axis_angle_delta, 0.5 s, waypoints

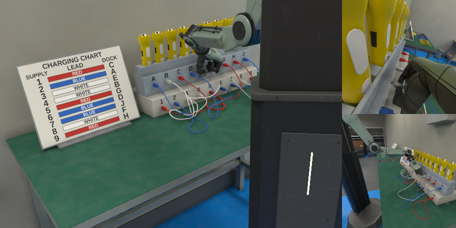R 648 338 117, 28 26 -92, 68 -73 0, 1, tips 21 40 128, 25 67 130, 8 54 76, -14 52 67. Base. Camera -877 123 599, 89 23 -40, 22 -97 -7

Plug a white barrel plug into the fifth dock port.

position: -0.1 -0.2 -0.1; rotation: 0.46 -0.59 0.67 0.3; gripper: 0.0; thumb: 0.4 2.0 -1.0; index: 0.4 -1.9 -1.2; middle: 0.0 0.0 0.0; ring: -0.1 0.0 -0.1
base: 0.0 0.0 0.0
